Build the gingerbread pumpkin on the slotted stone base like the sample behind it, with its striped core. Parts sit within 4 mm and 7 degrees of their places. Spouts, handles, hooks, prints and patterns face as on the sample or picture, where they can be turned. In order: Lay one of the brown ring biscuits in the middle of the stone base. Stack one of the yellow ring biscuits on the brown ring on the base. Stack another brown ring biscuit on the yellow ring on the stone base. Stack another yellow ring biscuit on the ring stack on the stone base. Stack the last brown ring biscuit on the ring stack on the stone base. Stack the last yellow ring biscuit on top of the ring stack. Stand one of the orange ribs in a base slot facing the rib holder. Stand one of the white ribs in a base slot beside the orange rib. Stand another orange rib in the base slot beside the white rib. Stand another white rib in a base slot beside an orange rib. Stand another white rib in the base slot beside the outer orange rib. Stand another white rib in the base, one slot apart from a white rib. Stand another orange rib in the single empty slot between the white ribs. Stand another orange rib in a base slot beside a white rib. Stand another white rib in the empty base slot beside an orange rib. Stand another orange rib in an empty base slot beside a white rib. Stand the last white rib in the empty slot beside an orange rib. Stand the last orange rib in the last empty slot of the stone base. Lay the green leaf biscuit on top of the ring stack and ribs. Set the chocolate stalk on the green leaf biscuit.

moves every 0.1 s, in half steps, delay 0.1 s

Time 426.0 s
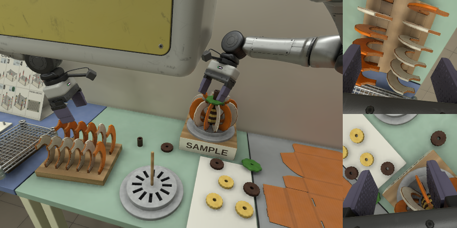C531 R536577400461585466434500576066e603521355 L424592387530595498494500400094e338510381

R568582427485528520500 L486542452498532492500
R569582429487528522500 L492520477499516496500
R567582429487528522500
R567582429487530524500
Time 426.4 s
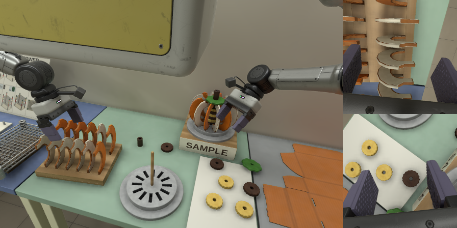C531 R550594385441574467451500587066e609525336 L421599378533594491474500403094e337511379

R567582429489530523500 L500500502
R567582429491528523500
R565582432491528523500
R557588440493524522500
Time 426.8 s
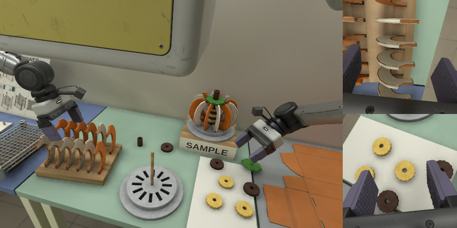C531 R564611371424560476470500595066e610528323 L421599378533594491474500403094e337512379

R547590451496520517500e462552497
R528578470499512511500e460548512
R512558489e466540519
R501532498500500500500e479524514
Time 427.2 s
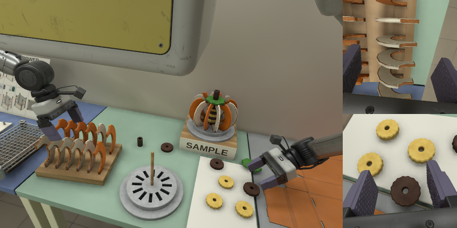C531 R573627362415551485482500598066e603538320 L421599379533594491475500403094e337511379

R498512500500500500500e493508506
hold
R500500500
R500502500
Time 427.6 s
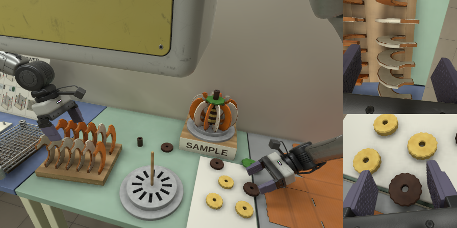C531 R572630362415551485482500598066e600541322 L421599379533594491475500403094e337512379

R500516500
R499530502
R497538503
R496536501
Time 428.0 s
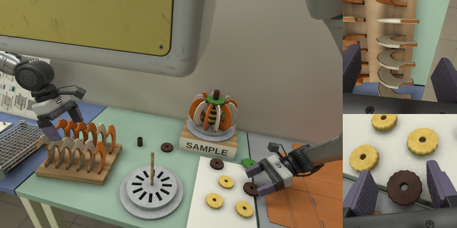C531 R572634362415551485482500598066e598543324 L421599379533594491475500403094e337512379

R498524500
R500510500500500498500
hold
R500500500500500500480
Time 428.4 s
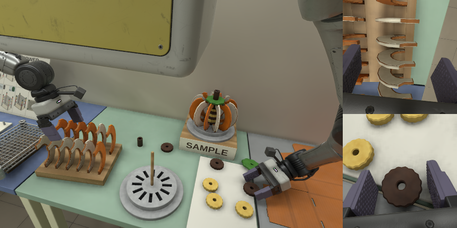C531 R572638362415551485482500598066e593547327 L421599379533594491475500403094e337512379

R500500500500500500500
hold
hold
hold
